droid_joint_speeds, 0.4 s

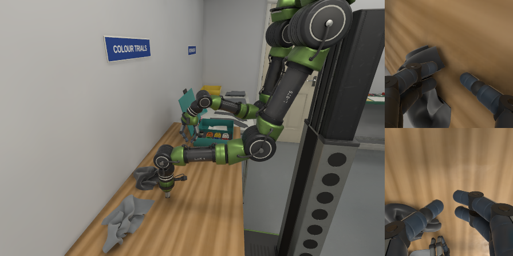R joints -22 1 109 -12 -71 -157, 502 -69 1023, 0 5 -100, -100 0 0, 13, tips 0 -16 146, 12 14 147, -12 14 146. L joints 4 11 72 2 -82 -78, 556 161 889, 20 -64 -74, -21 71 -67, 29, tips 0 23 145, 12 -23 146, -12 -23 147. Torso joints 799. Base. Camera 290 879 1494, 19 -90 -38, -98 -20 0

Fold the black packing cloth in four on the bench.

[0.00, 0.00, 0.00, 0.00, 0.00, 0.00, 0.90, 0.000, 0.000, 0.000, 0.000, 0.000, 0.000, 0.000, 0.000, 0.000, -0.19, 0.04, 0.08, -0.25, -0.19, 0.22, 0.68, 0.000, 0.003, 0.000, 0.000, 0.000, 0.000, 0.000, 0.000, 0.000, 0.000, 0.000, 0.000, 0.000]
